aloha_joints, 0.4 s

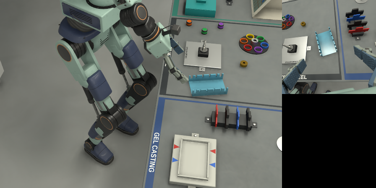R joints 72 31 42 129 47 22 64, 467 -110 926, 49 37 -79, 60 -80 0, 138. Torso joints 353. Base. Camera 914 -1009 1850, -39 56 -73, 82 57 0
[1.252, 0.533, 0.727, 2.248, 0.815, 0.389, 1.122, 1.00, 0.353, 0.000, 0.000, 0.000]

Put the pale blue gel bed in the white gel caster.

[1.067, 0.689, 0.728, 2.178, 0.838, 0.240, 1.133, 1.00, 0.353, 0.000, 0.000, 0.000]
